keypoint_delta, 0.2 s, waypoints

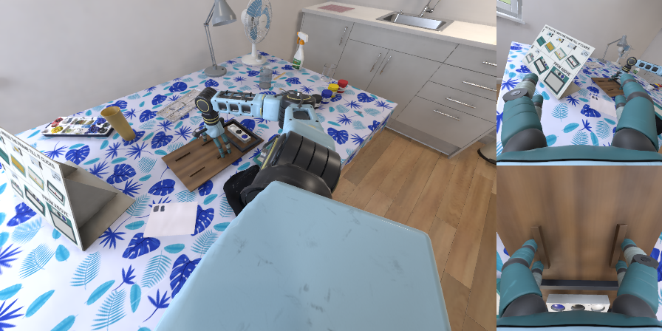R -141 538 529, 0 100 0, -70 0 72, 112, tips 19 -66 130, 19 66 130, -19 66 130, -19 -65 131. L -429 329 -89, -21 7 98, 92 -32 22, 112, tips 19 66 131, 19 -66 131, -19 -66 131, -19 66 131. Base. Head -67 52. Camera 566, 0 79 61, 100 0 0

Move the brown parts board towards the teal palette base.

R500507500493500508508500492t500514504i500479505m500478505r500521505 L500500500500500499500500499 B500500500 E501500
